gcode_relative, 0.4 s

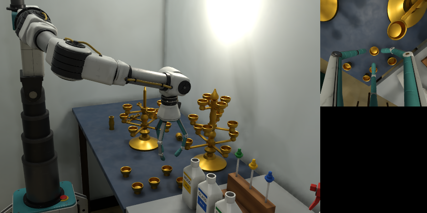R 446 -517 87, 0 0 -100, 23 -97 0, 54, tips 0 -33 199, 29 16 199, -29 17 199. Base. Camera -6 -1597 719, 34 87 -35, 93 -35 2

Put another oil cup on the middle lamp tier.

G91 G1 X-0.6 Y-1.2 Z-13.8 A0.0 B0.0 C-0.2 S54.2
